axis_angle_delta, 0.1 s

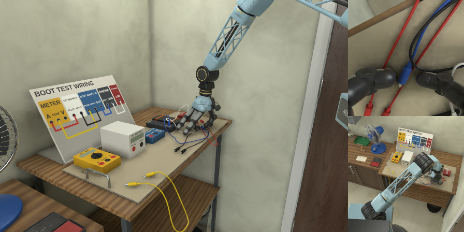R 598 -520 12, 6 -4 -100, 68 73 1, 26, tips 0 -26 158, 30 125 156, 0 23 160, -30 125 156. Base. Camera 449 605 452, 24 -92 -32, -97 -26 0

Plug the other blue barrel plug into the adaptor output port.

position: -0.4 0.4 0.2; gripper: 2.7; thumb: 0.0 0.0 0.0; index: 0.0 0.0 0.0; middle: 0.0 0.0 -0.1; ring: 0.0 0.0 0.0
base: 0.0 0.0 0.0
